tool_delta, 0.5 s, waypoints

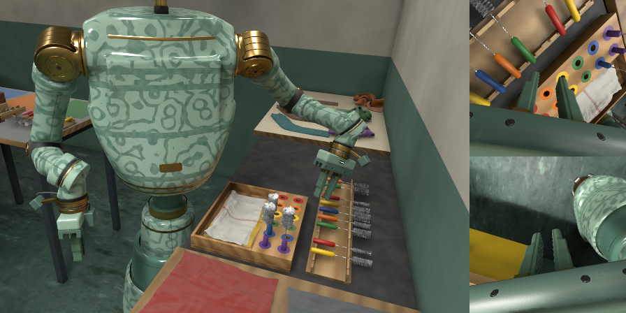R -352 600 671, 2 99 -13, -18 13 97, 15. L 280 525 870, -29 91 -29, -87 -38 -31, 26. Base. Camera 646, 2 43 90, 100 -5 0

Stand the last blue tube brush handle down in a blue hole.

R500500500 L487449490509468445500 B500500500
